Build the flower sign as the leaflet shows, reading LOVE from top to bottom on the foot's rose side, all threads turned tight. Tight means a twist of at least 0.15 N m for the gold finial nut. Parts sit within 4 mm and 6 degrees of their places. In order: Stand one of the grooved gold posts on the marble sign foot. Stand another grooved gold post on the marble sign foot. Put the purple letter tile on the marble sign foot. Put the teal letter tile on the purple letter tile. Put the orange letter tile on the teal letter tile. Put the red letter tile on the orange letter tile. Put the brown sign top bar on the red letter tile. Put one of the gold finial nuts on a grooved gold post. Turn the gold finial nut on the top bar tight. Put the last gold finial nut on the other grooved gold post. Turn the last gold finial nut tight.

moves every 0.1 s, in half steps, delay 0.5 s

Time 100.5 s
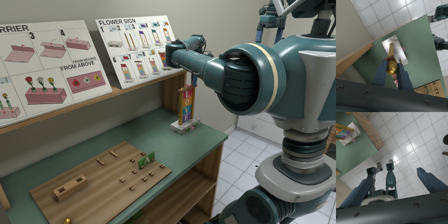C528 R612545493499600501589500545110e685504481 L535598512500600499512499401023e509544442

L500500500498626499500
L501500498498626499500
L501500498500626500500
L500500500498626499500
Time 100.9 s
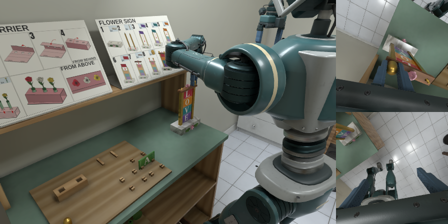C528 R612545493499600501589500545110e685504481 L535598512500600500440500420023e509544442

L500500500498626499500
L500500500498624499500
L501500498500626500500
L501500498498624499500
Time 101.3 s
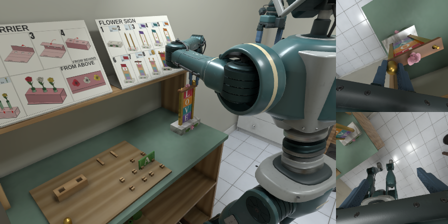C528 R612545493499600501589500545110e685504481 L535598512500600500400500497023e509544442

L500500500498624499500
L500500500498626499500
L501500498498626499500
L501500498498624499500
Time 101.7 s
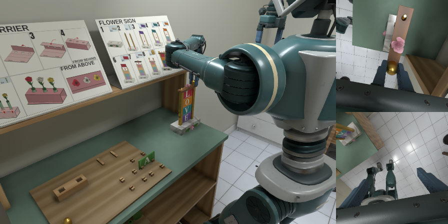C528 R612545493499600501589500545110e685504481 L535598512500600500436500577023e509544442

L500500500498624499500
L500500500498626499500
L501500498500626500500
L501500498500618500500
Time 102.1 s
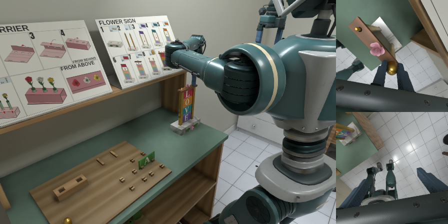C528 R612545493499600501589500545110e685504481 L535598512500600500509500600023e509544442

L500500500500576500500
hold
hold
L500500500500500500500
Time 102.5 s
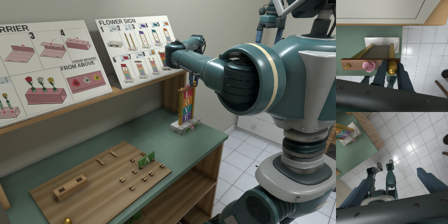C528 R612545493499600501589500545110e685504481 L535599512501600500589499545023e509544442

L500500500500500500514
hold
hold
hold
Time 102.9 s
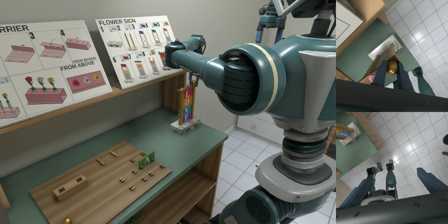C528 R612545493499600501589500545110e685504481 L535599512501600500600499491023e509544442

L500500500500492500500
L500500500500450500500
L500500500500406500500
L500500500500380500500
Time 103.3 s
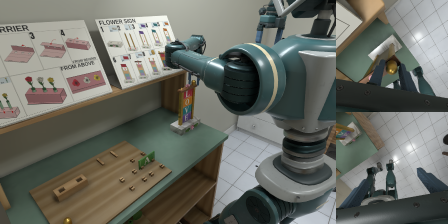C528 R612545493499600501589500545110e685504481 L535599512501600500600499491032e509544442

L500500500500376500500
L500500500500376500500
L500500500500374500500
L500500500500374500500
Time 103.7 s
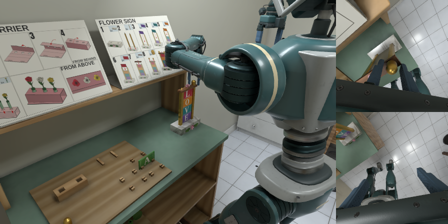C528 R612545493499600501589500545110e685504481 L535599512501600500600499505037e509544442

L500500500500374500500
L500500500500376500500
L500500500500374500500
L500500500502376501500
